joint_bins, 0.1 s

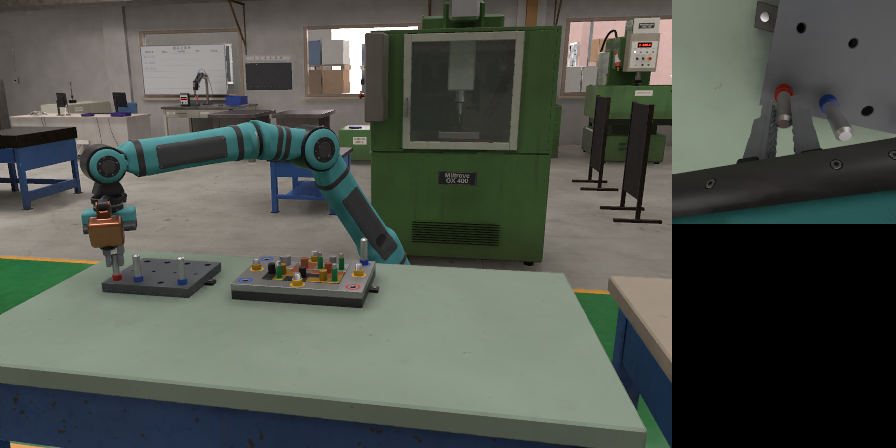R joints 33 29 65 0 86 -70, 800 -480 920, 0 0 -100, -61 80 0, 15. Camera 1772 459 1331, -90 -36 -26, -37 93 -1

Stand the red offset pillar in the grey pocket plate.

128 128 125 128 131 128 13
